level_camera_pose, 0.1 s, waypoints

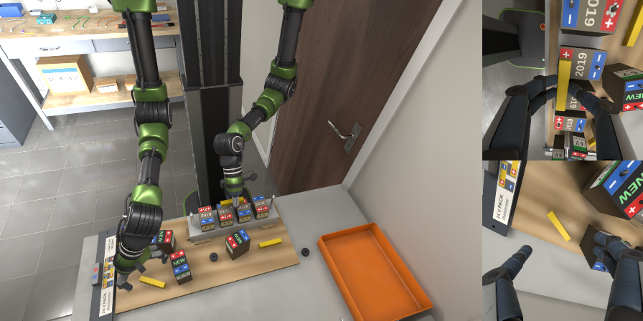R -248 772 260, 5 100 4, 68 -6 73, 95, tips 0 -57 145, 12 56 147, -12 56 147. L 1 764 512, -1 100 4, 26 5 -96, 11, tips 0 14 145, 12 -14 146, -12 -13 147. Base. Camera 901, 3 73 68, 100 -4 0
R438693315505600504568494573095t500500500i500500500m500500500 L500691378499600504526505404011t500500500i500500500m500500500 B500500500

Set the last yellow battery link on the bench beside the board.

R439690314509600500595492530096 L500689378499600505527505404000t500460471i500530483m500533481
